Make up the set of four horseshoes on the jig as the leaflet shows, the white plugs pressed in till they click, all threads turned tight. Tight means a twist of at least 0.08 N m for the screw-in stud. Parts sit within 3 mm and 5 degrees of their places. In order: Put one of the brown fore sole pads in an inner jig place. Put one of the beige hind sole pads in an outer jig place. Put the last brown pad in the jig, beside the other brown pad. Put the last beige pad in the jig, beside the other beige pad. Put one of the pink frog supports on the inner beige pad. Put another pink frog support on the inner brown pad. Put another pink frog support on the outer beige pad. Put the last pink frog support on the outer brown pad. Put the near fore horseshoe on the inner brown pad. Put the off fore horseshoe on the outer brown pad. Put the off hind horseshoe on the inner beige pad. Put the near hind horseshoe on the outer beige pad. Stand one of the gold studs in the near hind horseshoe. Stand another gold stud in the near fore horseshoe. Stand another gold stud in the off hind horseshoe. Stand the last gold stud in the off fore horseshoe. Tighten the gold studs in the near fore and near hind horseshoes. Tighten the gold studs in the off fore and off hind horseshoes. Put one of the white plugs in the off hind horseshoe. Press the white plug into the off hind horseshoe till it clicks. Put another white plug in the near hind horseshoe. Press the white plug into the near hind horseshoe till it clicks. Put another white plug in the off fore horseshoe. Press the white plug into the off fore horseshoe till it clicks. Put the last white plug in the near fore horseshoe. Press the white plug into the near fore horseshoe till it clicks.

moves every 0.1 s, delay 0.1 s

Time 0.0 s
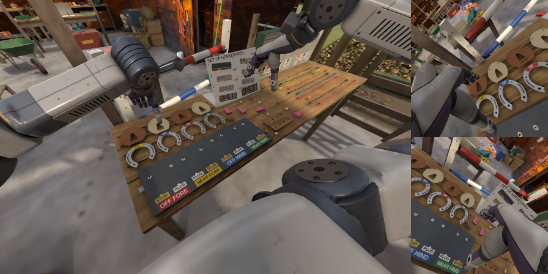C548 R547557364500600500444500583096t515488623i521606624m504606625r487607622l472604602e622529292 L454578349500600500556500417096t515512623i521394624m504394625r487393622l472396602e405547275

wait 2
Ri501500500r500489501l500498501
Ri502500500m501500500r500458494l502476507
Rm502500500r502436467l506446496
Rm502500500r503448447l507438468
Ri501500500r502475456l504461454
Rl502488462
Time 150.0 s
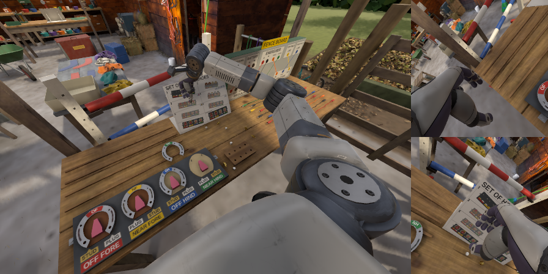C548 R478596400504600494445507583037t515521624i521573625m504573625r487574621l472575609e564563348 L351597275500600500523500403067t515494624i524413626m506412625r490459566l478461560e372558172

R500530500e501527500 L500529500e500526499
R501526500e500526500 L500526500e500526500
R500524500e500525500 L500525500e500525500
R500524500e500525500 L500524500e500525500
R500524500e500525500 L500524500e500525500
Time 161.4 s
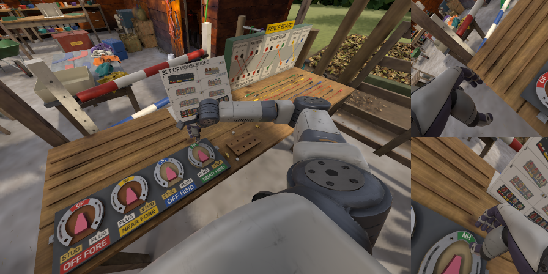C548 R489624359501599490451510587034t515522624i521571625m504571625r488571622l472574609e585572339 L351596275500600500523500403067t515494624i524413626m506412625r490459566l478461560e373558171

R548478529505526499500
R542487525505524499500
R530495519505520499500
R519501511503515499500
R510504506502510499500
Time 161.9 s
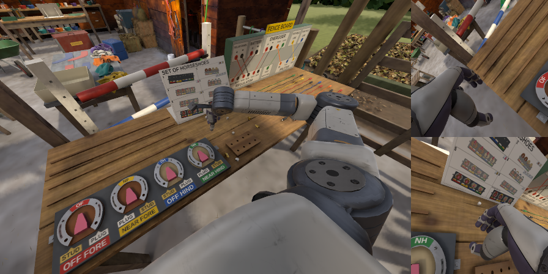C548 R508615371499600498489502599033t515522624i521571625m504571625r488571622l472574609e594566334 L351596275500600500523500403067t515494624i524413626m506412625r490459566l478461560e372558171

R504504503501505499500
R501503501
hold
hold
hold
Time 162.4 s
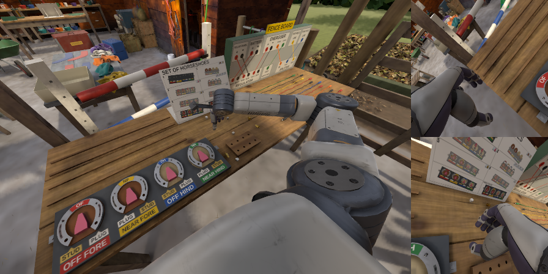C548 R511616373500600500498500600033t515522624i521571625m504571625r488571622l472574609e595567334 L351596275500600500523500403067t515494624i524413626m506412625r490459566l478461560e372558171

hold
Rt499496501i499506501m500495497r500498499
Rt500485502i498517502m501483485r500485492l501494499
Rt500474500i496527500m502476469r501474475l505475488
Rt500471498i495527497m502480460r502473457l507467469
Rt500479497m502490466r502484456l505474456
Ri498508498m501497480r501495471l502490466
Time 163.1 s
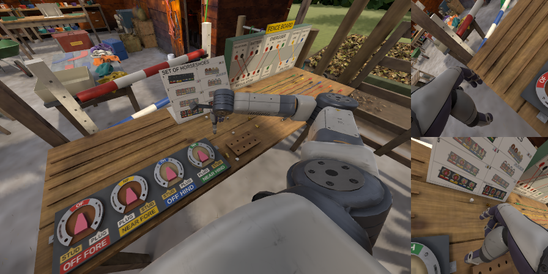C548 R511616373500600500498500600063t515495625i516601625m506545588r490542587l478543589e595567334 L351596275500600500523500403067t515494624i524413626m506412625r490459566l478461560e372558171

Rl501498483
Rm500500497r500500496l501500496
Rr500500498l500500498
R501499500500501500500t500514502i500491502l500501496
R502497501500505499500t500517499i499489501
R505496504500510497500t500515498i500488501l500500498
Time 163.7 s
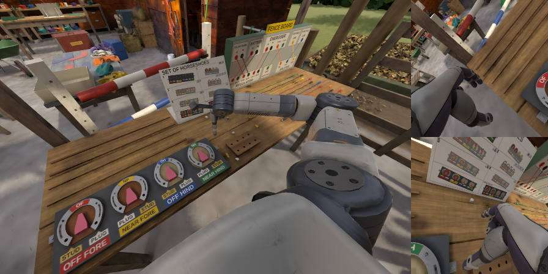C548 R511616373500600500498500600068t515491624i515603624m506544574r490540566l479539562e595567334 L351596275500600500523500403067t515494624i524413626m506412625r490459566l478461560e372558171

R511496509500516494500t500510492i500489494e487500509
R521499516499522492500t501511485i500488487e487499509
R533502524498527491500t501510486i501487483
R544506531498530491500t501511490i501490488
R552509536497530491500t501511495i501490494
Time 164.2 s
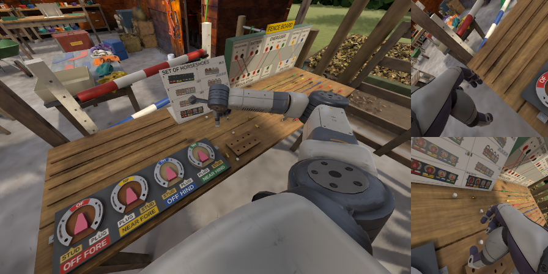C548 R522615380511599497532500595031t516515609i516579611m506544574r490540566l478539560e590567337 L351596275500600500523500403067t515494624i524413626m506412625r490459566l478461560e373558171

R555513538496529491500t501507498i501491498
R557515539495528491500t500503499i501495499
R556518539495528492500i501496500
R555521539494528493500e485503508
R553523537493528493500t500501500
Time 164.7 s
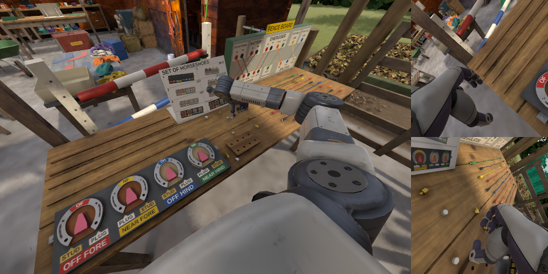C548 R548622398519596481572499569018t517523606i517569607m506544574r490540566l478539560e586569339 L351596275500600500523500403067t515494624i524413626m506412625r490459566l478461560e372558171

R546524533493527494500t500502499i500497499m500500499
R538524527493526495500t501501500i499500500m500499500
R527522520494522496500t501505499i501495498m500500499r500500499l501500499
R518519514495518497500t501501501i500501501m500500501r500501500l501500500
R510516508498511498500t500500501r500501500
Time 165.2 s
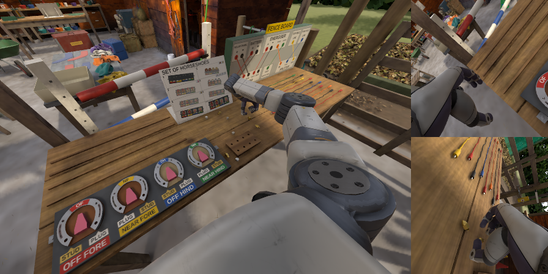C548 R566631409515592463593499536014t517526606i517566607m506543574r490540566l479539560e572573344 L351596275500600500524500403067t515494624i524413626m506412625r490459566l478461560e372558171

R505512503499506498500i499503501r500500501
R502507501
hold
hold
hold
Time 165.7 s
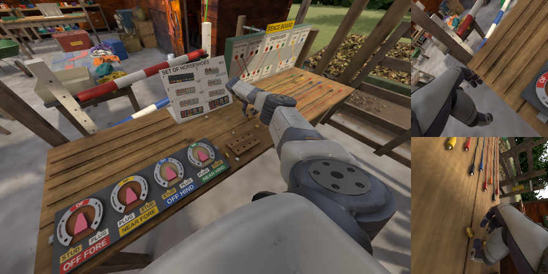C548 R569636411513590459597497525015t517526607i517568608m506544575r490540566l479539560e562575347 L351596275500600500523500403067t515494624i524413626m506412625r490459566l478461560e372558171

R500500500500499500500
R500501500500497501500
R500503500500495501500
R500504500501492500500
R500505500501490500500
R500506500500492500500
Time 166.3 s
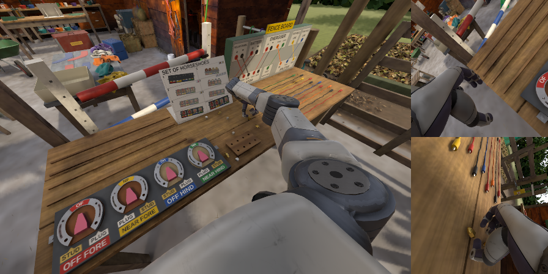C548 R569637411516591461594497533015t517526607i517568608m506544575r490540566l479539560e567575345 L351596275500600500523500403067t515494624i524413626m506412625r490459566l478461560e372558171

R500507500
R500507501500498500500
R500506501
R500506500500499500500
R500506499500499501500
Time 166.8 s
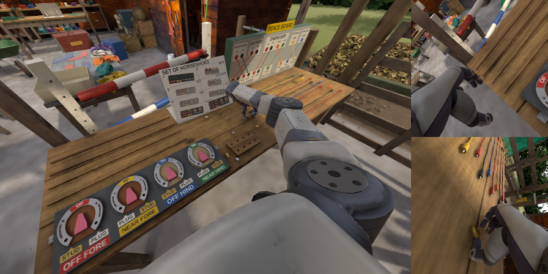C548 R569640412518591462592498539015t517526607i517568608m506544575r490540566l479539560e568576345 L351596275500600500523500403067t515494624i524413626m506412625r490459566l478461560e372558171

R500507500
R500507500
R500506500
hold
R500500500
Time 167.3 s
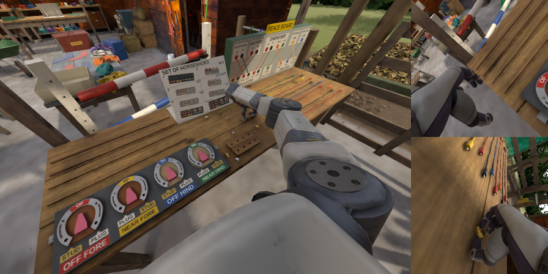C548 R569643412518591462592498540015t517526606i517568607m506544575r490540566l479539560e567578345 L351596275500600500523500403067t515494624i524413626m506412625r490459566l478461560e372558171

hold
hold
hold
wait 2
Rt501505500i501495500
hold
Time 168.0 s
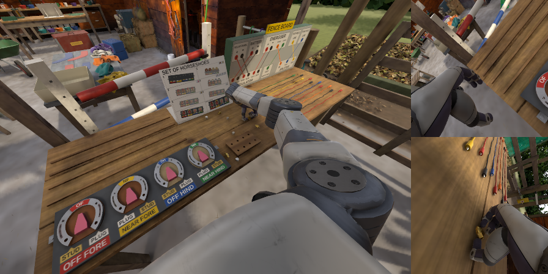C548 R569643411518591462592498540015t517526606i517568608m506544575r490540566l479539560e567578345 L351596275500600500523500403067t515494624i524413626m506412625r490459566l478461560e372558171

hold
R500501500t500502500i500495500
Ri500495500
Rt499497500
Rt500499499i500500499m500500499r500500499
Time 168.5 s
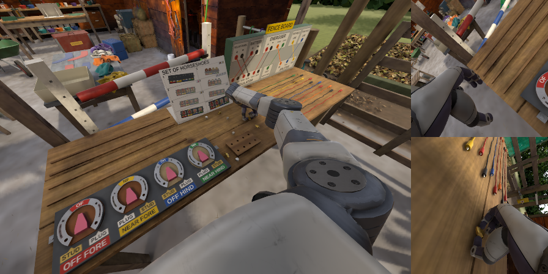C548 R569643412518591462592498540007t518531606i518561608m506544575r490540566l479539560e567578345 L351596275500600500523500403067t515494624i524413626m506412625r490459566l478461560e372558171

R499502500t500503498i500498498m500500497r500500497l500500498
Rl500500497
Ri501497499m500500497r500500497
Rm500500497r500500497l501500497
Rt501500500i500497500m500500497r500500497
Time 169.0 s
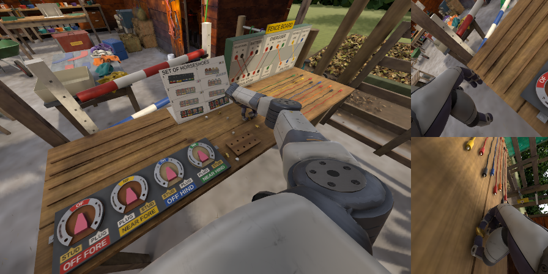C548 R569643411518591462592498540005t517532605i518560606m506544572r490540563l479539557e567578345 L351596275500600500523500403067t515494624i524413626m506412625r490459566l478461560e372558171

Rt500501500m500500497r500500497l500501498
Rm500500497r500501498l500501498
Rt500502499i500496499m500500497r500501498
R501500500m500500497l500501498
R501497500m500501498r499501498
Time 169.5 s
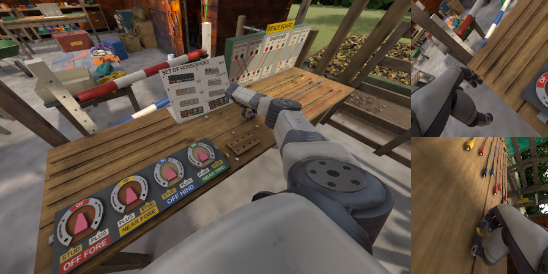C548 R569643412518591462592498540005t517532606i518560607m507544567r490540560l479540554e567578345 L351596275500600500523500403067t515494624i524413626m506412625r490459566l478461560e372558172

R501492500
R500488500501499500500t500501500i500497499r500501499
R501486499503497500500t500500499m500500501r500501501l500500501
R502487496506493502500m500499502
R505487492510489504500t500500499r500500502l500499502
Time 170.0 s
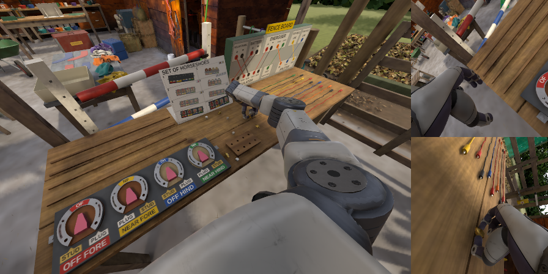C548 R569638411519592465591497542005t517532606i518560608m507545565r490542558l478541553e574575343 L351596275500600500523500403067t515494624i524413626m506412625r490459566l478461560e372558171

R509487486515484507500m500500502
R513486480518480509500
R516489474519478512500
R518492471518477513500t500502500
R520497470517477515500t500503499
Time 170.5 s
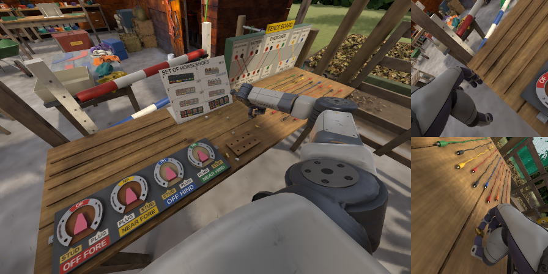C548 R574634405514599492577494563006t517531606i518560607m507544568r490542560l478540555e599567330 L351596275500600500523500403067t515494624i524413626m506412625r490459566l478461560e372558171

R520501471516477516500i501496499m500500499r500500499l501501499
R519505474515478517500t500504498i501495498m500500498r500500498
R516508478513480517500r500501498l500501498
R512509483510483515500m500500498e514477471
R509510489507486513500e509488480
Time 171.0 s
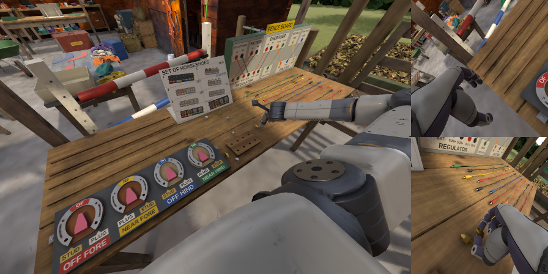C548 R582634394486597519552491585005t517532607i518559608m507544566r490542559l479541553e618546308 L351596275500600500523500403067t515494624i524413626m506412625r490459566l478461560e372558172

R506510494504490509500
R504509497502494505500t500502499i500497499
R501505499t500501499m500500501r500499501l501500501
R500502500m500500502
Rr500499502l501499502
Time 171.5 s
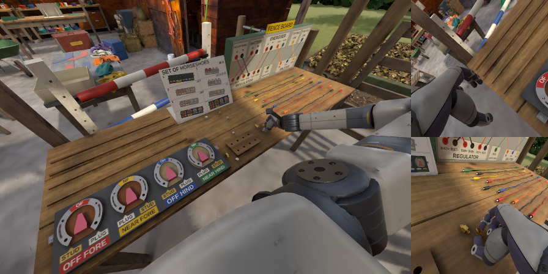C548 R584638390470593522539491591005t517532607i518560608m507544565r490542558l478541553e621543302 L351596275500600500523500403067t515494624i524413626m506412625r490459566l478461560e372558171

Rm500500502
hold
R500499500 L500498500
R500494500e500494500 L500494500e500493500
R500487500e500487500 L500487500e500486500
R500480500e500480499 L500480500e501480500
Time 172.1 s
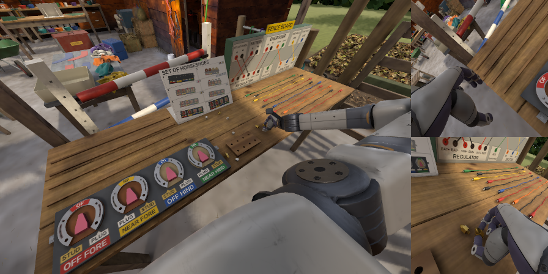C548 R583638390470593522539491591005t517532607i518560608m507544567r490541560l479540555e621543302 L351596275500600500523500403067t515494624i524413626m506412625r490459566l478461560e372558171

R501475500e501477498 L500474500e500479500
R501472500e501474498 L500472500e500477501
R500472500e500473499 L500473500e500475500
R500475500e500476500 L500476500e500476500
R500477500e500477500 L500477500e500476500
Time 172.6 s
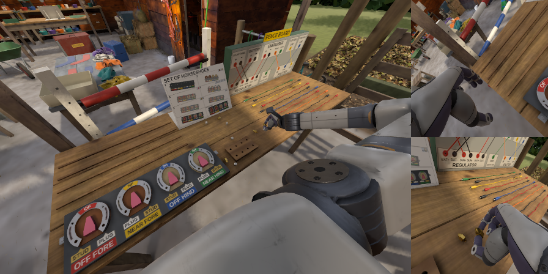C548 R583636390470593522539491591005t517532607i518560608m507544567r490541560l479540555e621544302 L351594275500600500523500403067t515494624i524413626m506412625r490459566l478461560e372559172

R500477500e500477500 L500478500e500477500
R500478500e500477500 L500477500e500477500
R500477500e500477500 L500477500e500477500
R500477500e500477500 L500478500e500477500
R500477500e500477500 L500478500e500477500
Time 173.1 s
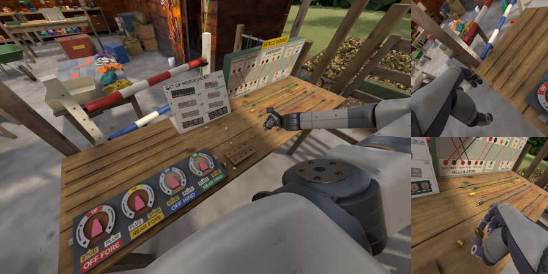C548 R584636390470593522539491591005t517532607i518560608m507544567r490541560l479540555e621544302 L351594275500600500523500403067t515494624i524413626m506412625r490459566l478461560e372559172

R500478500e500478500 L500478500e500477500
R500479500e500478500 L500478500e500478500
R500479500e500479500 L500479500e500479500
R500482500e500481501 L500482500e500480499
R500487500e500485502 L500488500e500482499
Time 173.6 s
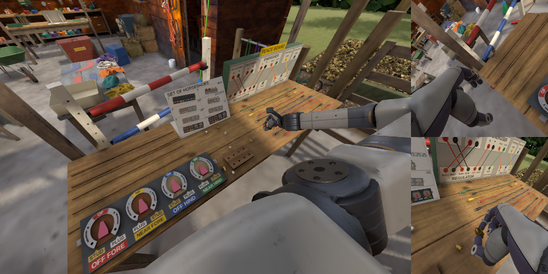C548 R584636390470593522539491591005t517532607i518560608m507544567r490541560l479540555e621543302 L351594275500600500523500403067t515494624i524413626m506412625r490459566l478461560e372559172

Re499492503
hold
hold
hold
hold
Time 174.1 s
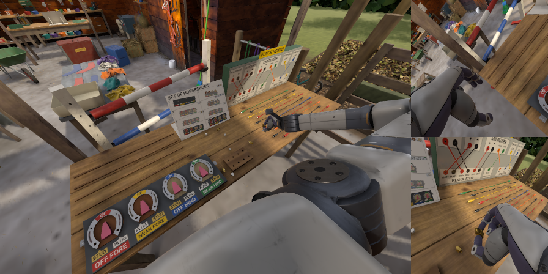C548 R584638390470593522539491591005t517532607i518560608m507544567r490541560l479540555e621543302 L351596275500600500523500403067t515494624i524413626m506412625r490459566l478461560e372558171

hold
R500503500e500504500 L500503500e500503500
R500511500e500511500 L500510500e500510500
R500520500e500519500 L500519500e500519500
R500525500e500525500 L500525500e500524500
R500525500e500526500 L500526500e500526500
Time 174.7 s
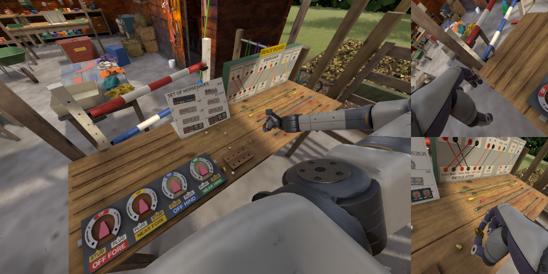C548 R584639390471593522539491591005t517532607i518560608m507544567r490541560l479540555e621544303 L351596275500600500523500403067t515494624i524413626m506412625r490459566l478461560e372558171

R500521500e500523499 L500522500e500524500
R500513500e500515499 L500514500e501516499
hold
hold
hold
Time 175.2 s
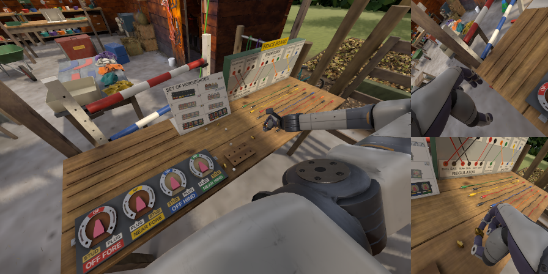C548 R584638390471593522539490591005t517532607i518560608m507544567r490541560l479540555e621543302 L351596275500600500524500403067t515494624i524413626m506412625r490459566l478461560e372558171

L500500500
hold
R500501500
R500505500e500505500 L500505500e500506500
R500513500e500514500 L500513500e500514500
R500522500e500522500 L500523500e500521500
R499526500e500525501 L500526500e500524500
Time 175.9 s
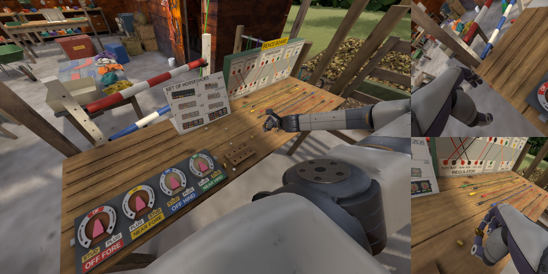C548 R584639390470593522539491591005t517532607i518560608m507544567r490541560l479540555e621545303 L351596275500600500523500403067t515494624i524413626m506412625r490459566l478461560e372559172

R499525501e500524501 L500525500e500523499
R500520500e500520499 L500520500e500522500
R501511500e500513498 L500511500e501515501
hold
R500499500
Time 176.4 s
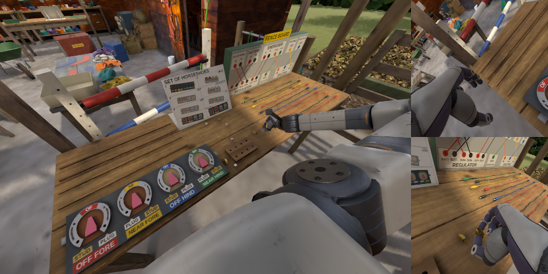C548 R584638390471593522539491591005t517532607i518560608m507544567r490541560l479540555e621543302 L351596275500600500523500403067t515494624i524413626m506412625r490459566l478461560e372558171

hold
L500501500
hold
R498499499
R495495496
R490489493
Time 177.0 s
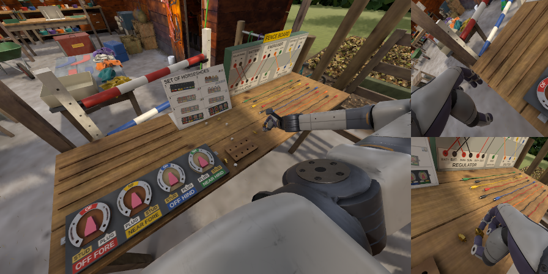C548 R583638390470593522539491591005t517532607i518560608m507544567r490541560l479540555e621543302 L351596275500600500523500403067t515494624i524413626m506412625r490459566l478461560e372558171

R484482489
R478477485
R475473482
R474473482
R477476485
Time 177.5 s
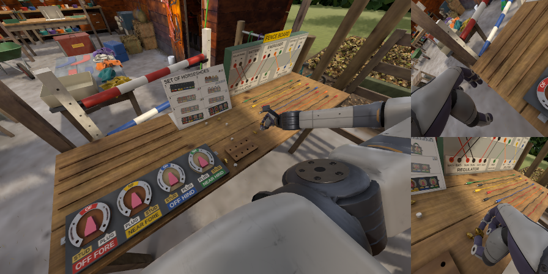C548 R574628384471593523540490591005t517532607i518560608m507544567r490541560l479540555e622538297 L351596275500600500523500403067t515494624i524413626m506412625r490459566l478461560e372558171

R482481488
R488488492
R493493496
R496497498
hold
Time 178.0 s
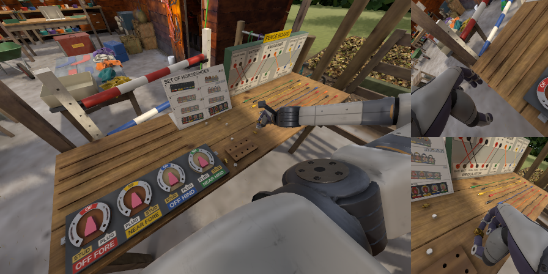C548 R567621379471593522540490591005t517532607i518560608m507544567r490541560l479540555e623536296 L351596275500600500523500403067t515494624i524413626m506412625r490459566l478461560e372558171

R500500500
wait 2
R499500500
R494501500500498501500
R485503499501495502500
R476505499501492502500e496503511
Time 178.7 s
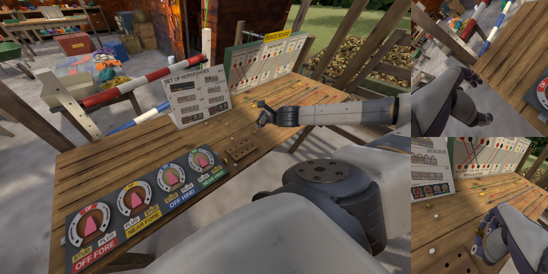C548 R565621379469592522537491592005t517532607i518560608m507544567r490541560l479540555e622537296 L351596275500600500523500403067t515494624i524413626m506412625r490459566l478461560e372558171

R468507497501490503500e494503516
R461509495501488504500e493505519
R455510492501486504500e492510521
R451512489501485505500e491514522
R449513485500485506500e491515522
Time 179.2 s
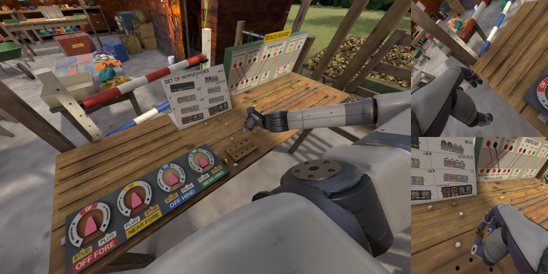C548 R548625376461590517520491597005t517532607i518560608m507544567r490541560l479540555e620539303 L351596275500600500523500403067t515494624i524413626m506412625r490459566l478461560e372558171

R449514482500485506500e490517522
R449513479500485506500e489521521
R451512476500486506500e491526517
R454510475500487506500e492527514
R456509474500488506500
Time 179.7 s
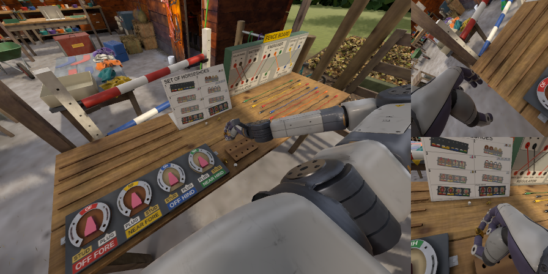C548 R523631366449586506497491600005t517532607i518560608m507544567r490541560l479540555e615548313 L351596275500600500523500403067t515494624i524413626m506412625r490459566l478461560e372558171

R458508472499488507500
R460507471498489507500e493532505
R463505470498490507500e497542497
R465503469498492508500e499550489
R467499467498493509500e500555481
